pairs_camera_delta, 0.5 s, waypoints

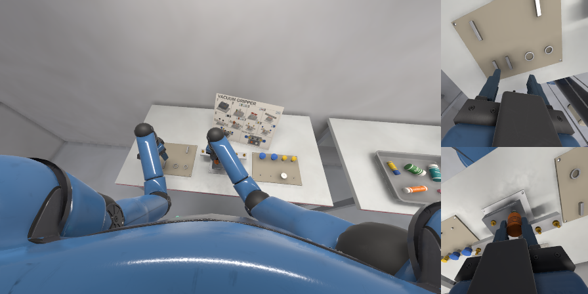R -22 66 836, 0 51 86, -94 -29 17, 30. L -337 45 848, 0 51 86, 81 50 -30, 59. Base. Head 6 59. Camera 894, 0 -51 -86

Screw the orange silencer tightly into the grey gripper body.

R: position x=+0 y=+12 z=+19 grip=-10 | L: position x=+0 y=+0 z=+0 | base forward=+0 left=+0 turn_left=+0.0
